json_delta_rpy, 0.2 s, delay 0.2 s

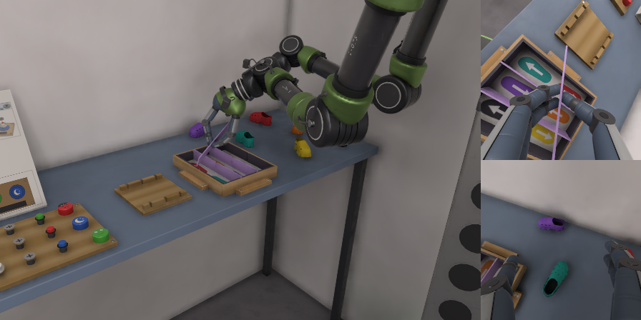R 618 -245 131, 67 -3 -74, 8 -99 11, 126, tips 0 -75 146, 12 74 147, -12 74 147. L 554 8 101, 19 39 -90, 94 20 28, 0, tips 0 7 145, 12 -7 147, -12 -7 146. Base. Camera -73 990 594, 44 -79 -42, -87 -50 4

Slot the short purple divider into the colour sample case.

{"left": {"position": {"x": -2.3, "y": -8.1, "z": -2.9}, "rotation": {"roll": 2.2, "pitch": 5.4, "yaw": -6.9}}}
